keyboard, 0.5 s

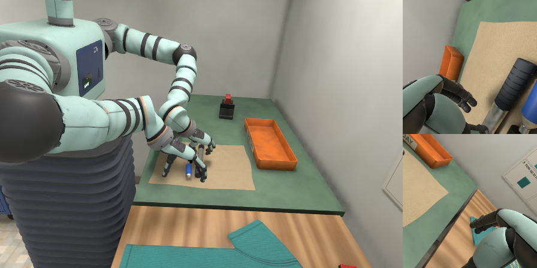R -20 416 521, 3 100 2, 100 -3 -5, 81, tips 13 -10 103, 18 89 104, 3 90 105. L 31 488 750, 1 90 44, -100 0 2, 30, tips 12 -18 105, 18 -60 106, 4 -61 105. Base. Camera 1357, 3 49 87, 100 -6 0

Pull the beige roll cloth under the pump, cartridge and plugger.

R> a3 f2 w7 k1 q2 L> x1
